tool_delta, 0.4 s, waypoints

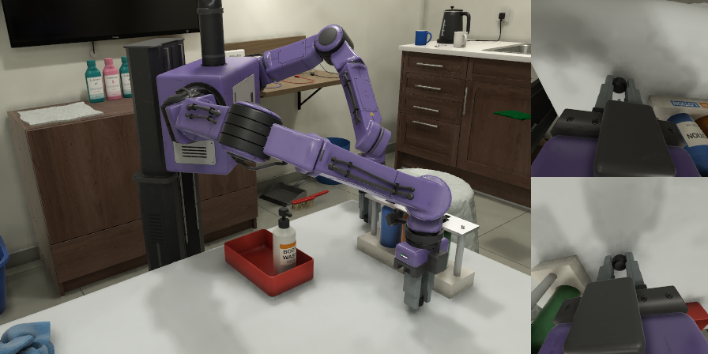R 276 564 792, 0 100 0, -83 0 -56, 25. L 256 565 1158, 0 100 -1, 50 0 -87, 24. Base. Camera 594, -1 36 93, 100 3 0

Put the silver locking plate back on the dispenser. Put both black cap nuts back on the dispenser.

R499484355500500500476 L492511357500500475476 B500500500
